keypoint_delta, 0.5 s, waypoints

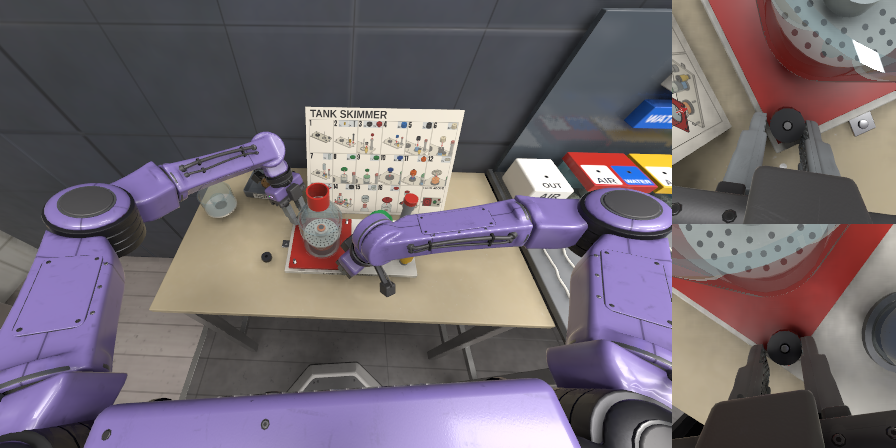R 33 565 281, -21 95 24, 73 -1 68, 30. L -111 564 440, 25 95 -20, -60 0 -80, 31. Base. Head -3 54. Camera 1383, 0 81 59, 100 0 0

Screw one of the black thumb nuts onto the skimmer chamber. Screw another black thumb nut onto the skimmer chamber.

R500500513500500489484501492 L498499484523500516497500520 B500500500
